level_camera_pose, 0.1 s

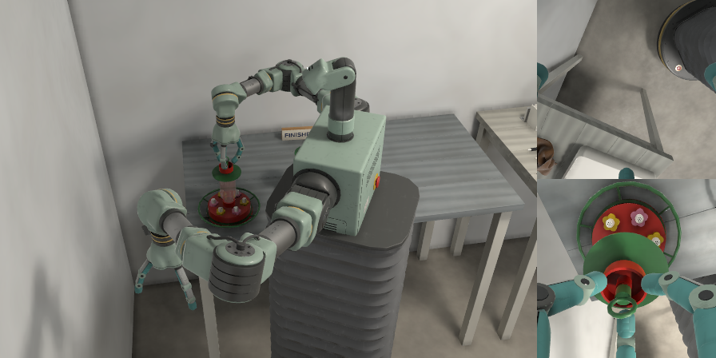R -161 1131 1577, -4 100 -1, 79 3 -61, 37, tips 0 -29 146, 21 12 146, -23 12 146. L -246 1036 946, 0 100 0, 36 0 93, 142, tips 0 82 147, 71 -41 147, -71 -41 147. Base. Camera 1352, -1 61 79, 100 2 0
R460783644496600499579503439037t500500500i500500500m500500500 L438759486500600500536500593142t500500500i500500500m500500500 B500500500

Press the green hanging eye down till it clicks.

R460783644496600499579503439085t500473500i525515500m476515500 L439759486
